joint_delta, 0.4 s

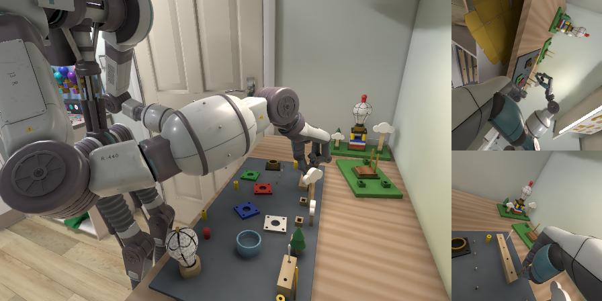R joints 40 31 -44 99 39 -60 8, 693 -60 79, 7 5 -100, 81 58 8, 0, tips 21 47 154, 25 68 156, 9 55 93. L joints -33 19 0 119 128 -44 40, 318 127 146, 30 -72 62, -69 29 66, 119, tips 21 14 152, 30 -130 154, 6 -130 154. Torso joints 563. Base. Camera 632 -689 415, -26 88 -40, 96 25 -7

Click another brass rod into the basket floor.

Rt501508497i501492497m500500494 Lt500500500 B500500500
